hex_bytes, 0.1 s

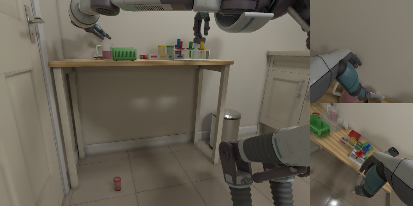R 265 -107 1050, 4 99 -12, -31 13 94, 52, tips 22 22 153, 30 95 155, 6 94 155. L -361 -116 1354, 65 50 56, 58 15 -80, 97, tips 21 1 153, 30 -116 155, 5 -116 155. Camera 887, 0 28 96, 100 0 0

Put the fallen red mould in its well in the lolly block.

8018018008008008008F68008008008008008008008008008248C27B179D7858574638007D280080082E800800829800
